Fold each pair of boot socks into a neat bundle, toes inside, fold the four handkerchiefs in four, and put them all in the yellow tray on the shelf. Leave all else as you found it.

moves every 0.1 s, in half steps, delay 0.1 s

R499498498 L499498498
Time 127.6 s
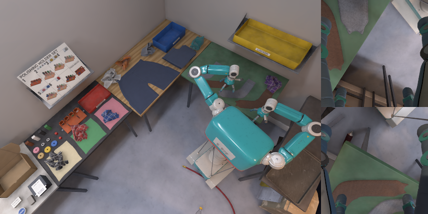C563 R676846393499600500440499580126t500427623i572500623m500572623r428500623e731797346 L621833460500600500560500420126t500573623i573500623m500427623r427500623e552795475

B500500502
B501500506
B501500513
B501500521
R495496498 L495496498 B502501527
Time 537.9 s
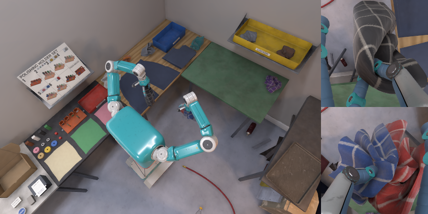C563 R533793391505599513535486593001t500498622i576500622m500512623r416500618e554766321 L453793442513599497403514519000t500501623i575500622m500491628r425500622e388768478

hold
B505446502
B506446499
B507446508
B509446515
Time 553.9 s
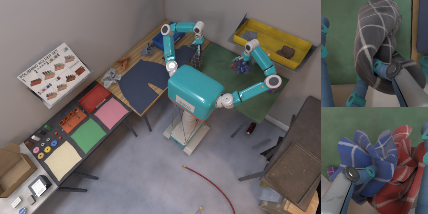C563 R649793491504599513530486594001t500498622i576500622m500512623r416500618e674766422 L565793537513599498402513513000t500500623i575500622m500491628r425500622e499768568

R500498504
L502498499
hold
hold
hold
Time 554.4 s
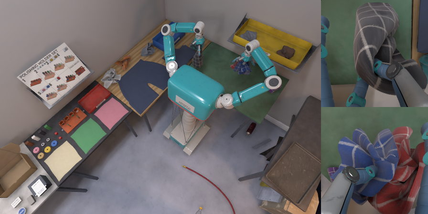C563 R649793491504599514530486594001t500498622i576500622m500512623r416500618e674766422 L565793537513599498402514513000t500500623i575500622m500491628r425500622e499768568

hold
B500500500
hold
hold
hold
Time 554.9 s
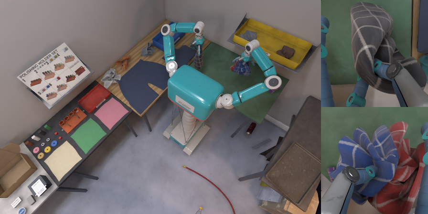C563 R649793491504599514530486594001t500498622i576500622m500512623r416500618e674766422 L565793537513599498402514513000t500500623i575500622m500491628r425500622e499768568

hold
hold
hold
hold
hold
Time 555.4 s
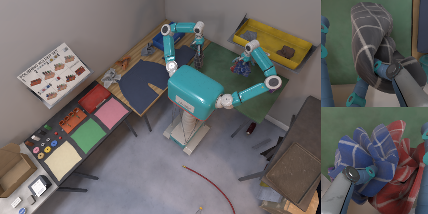C563 R649793491504599514530486594001t500498622i576500622m500512623r416500618e674766422 L565793537513599498402514513000t500500623i575500622m500491628r425500622e499768568

hold
hold
R502500495 L501498497500498500500
R506504490 L503498496500496500500
R512512485498500501500 L504498496500492500500
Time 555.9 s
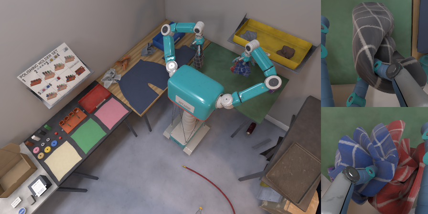C563 R649793490504599513530486594001t500498622i576500622m500512623r416500618e675767422 L566793537513599498402514512000t500500623i575500622m500491628r425500622e499768568

R518518478 L507498492500488500500
R526526471498500501500 L511500490501482502500
R529532465496500502500 L512502489501478502500
R531536464 L514502488501478502500
R531536464496502500500 L514500488501478502500
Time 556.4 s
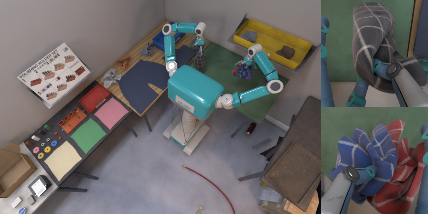C563 R655800484503599512530488595001t500498622i576500622m500512623r416500618e678771414 L568794535513599500401513499000t500500623i575500622m500492628r425500622e503766568

R530536467496502500500 L514502488500476500500
R529536468496500502500 L514502488500476500500
R525536470496500502500 L514502488501478502500
R524538472 L516502487501478502500
R521538476496500502500 L516502487498476501500e517486489
